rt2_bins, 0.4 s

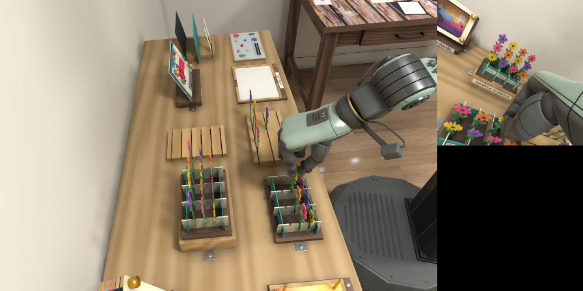R 484 296 127, 6 1 -100, 100 5 6, 0, tips 19 45 149, 23 59 149, 8 54 75, -14 51 67. Base. Camera 532 702 658, 18 -63 -75, -98 -21 -6

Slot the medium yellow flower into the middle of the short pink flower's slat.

0 128 128 116 128 128 128 254 128 128 128 128 128 128 128 128 128 128 128 128 128 128 128
